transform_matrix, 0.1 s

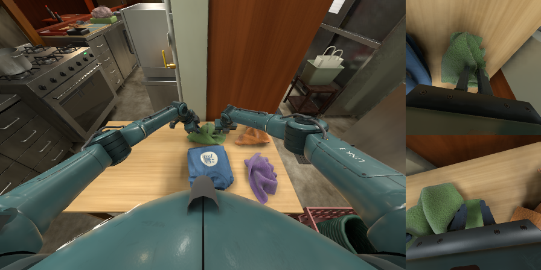R 647 -117 827, 37 0 -93, 1 -100 0, 30. L 630 29 859, 26 -36 -89, 97 10 24, 20. Base. Head 0 49. Camera 107 0 1408, 66 0 -75, 0 -100 0
right matrix: 0.929 0.008 0.369 0.647 0.008 -1.000 0.002 -0.117 0.369 0.001 -0.929 0.827; gripper: 0.030
left matrix: 0.002 0.965 0.262 0.630 0.927 0.097 -0.363 0.029 -0.376 0.244 -0.894 0.859; gripper: 0.020
base: 0.000 0.000 0.000
head: 0.001 0.851

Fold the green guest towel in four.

right matrix: 0.929 0.008 0.369 0.647 0.008 -1.000 0.002 -0.117 0.369 0.001 -0.929 0.826
left matrix: 0.002 0.965 0.262 0.627 0.927 0.097 -0.363 0.029 -0.375 0.244 -0.894 0.857; gripper: 0.012
head: 0.002 0.851
